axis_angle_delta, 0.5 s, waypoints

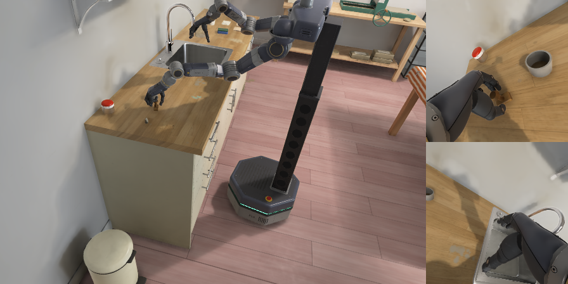R 592 12 1183, 0 0 -100, 100 0 0, 96, tips 15 -12 123, 21 106 124, 4 106 125, -13 107 122, -28 104 102. L 637 440 946, 0 0 -100, -87 -50 0, 35, tips 15 -22 124, 24 -72 125, 6 -73 125, -10 -40 66, -22 -39 59. Camera -134 1570 1805, 27 -72 -64, -91 -40 7

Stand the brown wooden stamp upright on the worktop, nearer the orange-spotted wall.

right position: 0.1 0.0 0.0
left position: 0.0 0.0 -0.1; rotation: 0.11 -0.90 0.43 0.1; gripper: 2.4; thumb: 0.0 -0.5 0.0; index: 0.0 0.7 0.0; middle: 0.0 0.7 0.0; ring: 0.0 0.0 0.0; little: 0.0 0.0 0.0
